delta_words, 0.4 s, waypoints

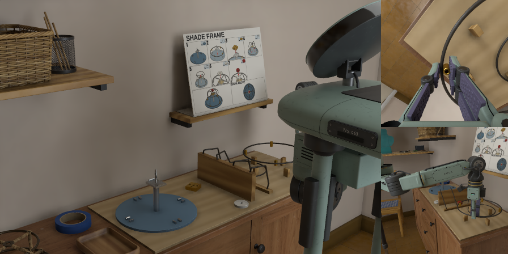R 451 665 1851, 0 100 0, -100 0 7, 16. Camera 761, 0 29 96, 100 -1 0

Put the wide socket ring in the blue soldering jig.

R left 71 up 98 near 80 ccw 15 tipleft 1 close 16
